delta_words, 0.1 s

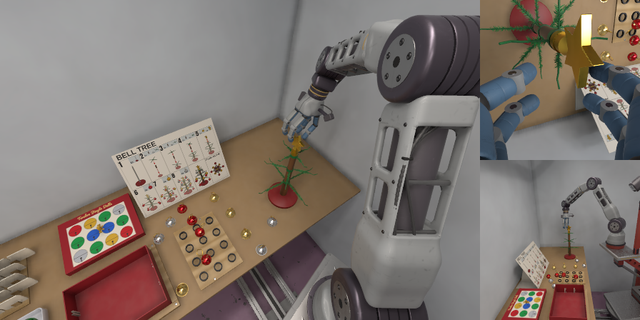R 198 580 590, -26 95 -15, -82 -30 -48, 50, tips 18 -30 147, 18 36 147, -18 32 147, -18 -30 147. Base. Camera 939, 0 78 63, 100 0 0

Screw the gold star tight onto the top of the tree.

R up 6 near 19 tipaway 4 tipright 7 close 8t500508500i500500499m500489500r500511500 B500500500
